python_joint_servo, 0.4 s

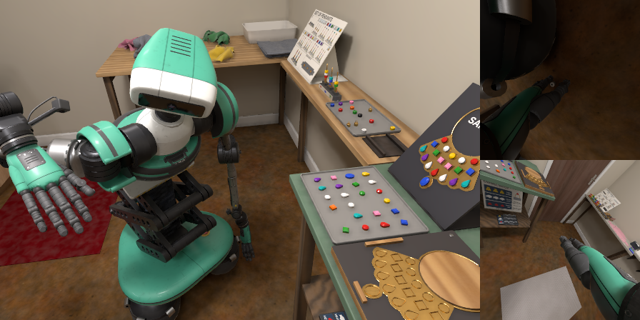R joints 109 135 -31 132 127 -82 12, 342 -377 921, 0 1 -100, 100 0 0, 30, tips 55 104 74, 27 143 97, 5 153 102, -18 145 97, -40 123 85. L joints 11 24 -43 38 -91 -17 42, 177 388 80, 33 70 -64, -15 70 69, 48, tips 68 -88 86, 34 -146 93, 5 -157 97, -23 -148 93, -49 -124 82. Torso joints 10. Base. Camera 942 -469 1334, -59 59 -55, 73 69 -4
right.servo_j([1.894, 2.359, -0.535, 2.305, 2.223, -1.439, 0.211])
right.gripper.move(0.030)
right.move_thumb(0.055, 0.104, 0.074)
right.move_index(0.027, 0.143, 0.097)
right.move_middle(0.005, 0.153, 0.102)
right.move_ring(-0.018, 0.145, 0.097)
right.move_little(-0.040, 0.123, 0.085)
left.servo_j([0.200, 0.422, -0.752, 0.665, -1.584, -0.298, 0.725])
left.gripper.move(0.048)
left.move_thumb(0.068, -0.088, 0.086)
left.move_index(0.034, -0.146, 0.093)
left.move_middle(0.005, -0.157, 0.097)
left.move_ring(-0.023, -0.148, 0.093)
left.move_little(-0.049, -0.124, 0.082)
torso.move(0.010)
base.move(0.000, 0.000, 0.000)

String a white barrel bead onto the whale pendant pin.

right.gripper.move(0.029)
right.move_middle(0.005, 0.153, 0.101)
right.move_ring(-0.018, 0.144, 0.098)
left.servo_j([0.206, 0.393, -0.769, 0.606, -1.612, -0.378, 0.879])
left.gripper.move(0.049)
left.move_thumb(0.069, -0.088, 0.086)
left.move_ring(-0.023, -0.148, 0.094)
left.move_little(-0.048, -0.124, 0.082)
